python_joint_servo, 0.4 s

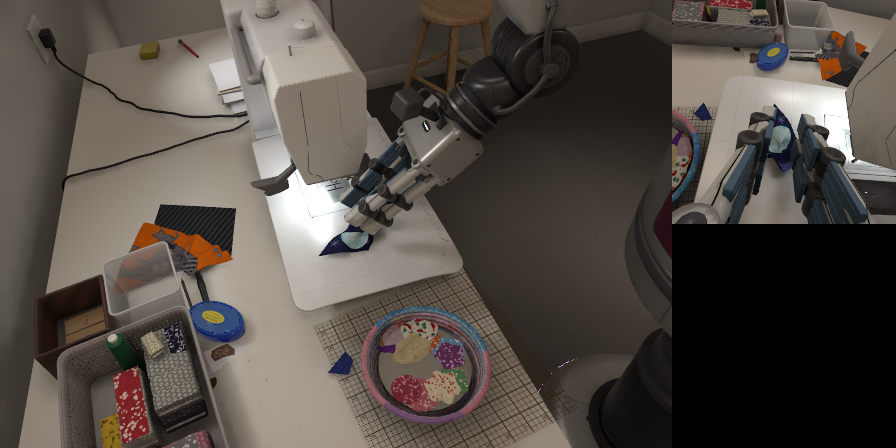R joints 43 59 130 148 53 -7, 437 -230 145, 71 -8 -70, -11 -99 0, 24. Torso joints 168. Camera 563 207 582, -13 -69 -71, -96 27 -8
arm.servo_j([0.750, 1.028, 2.272, 2.584, 0.928, -0.121])
arm.gripper.move(0.024)
torso.move(0.168)

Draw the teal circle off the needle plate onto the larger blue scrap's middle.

arm.servo_j([0.760, 0.923, 2.409, 2.588, 0.953, -0.144])
arm.gripper.move(0.055)
